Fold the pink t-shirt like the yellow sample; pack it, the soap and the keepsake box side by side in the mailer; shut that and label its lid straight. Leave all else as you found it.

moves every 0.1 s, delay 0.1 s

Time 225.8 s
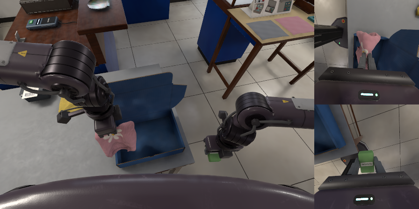C558 R557651287500600500600500504042e623552271 L465619298500600500473500596006e396527287 E500557

hold
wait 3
L500499499500502500500
L500499499500504500500e503494500
L501498500500506500500e505490500
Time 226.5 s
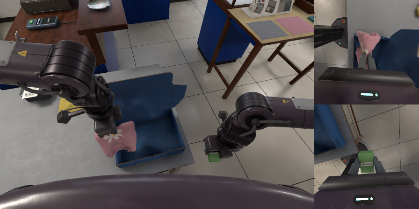C558 R557651287500600500600500504042e623552271 L465619298500600500474500597006e396527287 E500557

L502497500500508500500
L503497500500510500500e504494501
L503497500500511500500
L503497500500511500500
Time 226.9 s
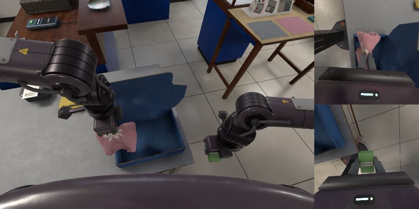C558 R557651287500600500600500504042e623552271 L466619298499600500486500599006e398524287 E500557

L503497500500512499500
L503496501500512499500
L502496501500511500500
L503497500501512500500
